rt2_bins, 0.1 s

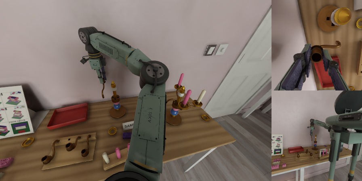R 792 80 271, 9 -1 -100, -98 16 -9, 23. Base. Camera 241 -19 561, 78 -18 -59, -22 -98 0

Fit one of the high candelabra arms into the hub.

0 135 115 128 128 127 127 224 128 128 128
